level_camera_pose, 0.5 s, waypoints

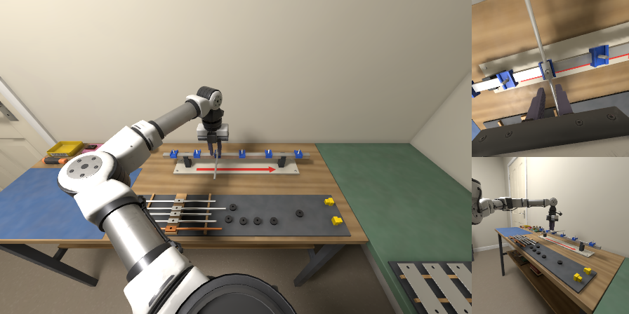R -82 447 529, 1 100 0, 100 -1 -3, 21. Base. Head 0 42. Camera 1368, 0 67 74, 100 0 0
R479612382501600500600499497021 B500500500 E500500

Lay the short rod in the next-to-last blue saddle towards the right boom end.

R457607357501600500570499428016 B499500500
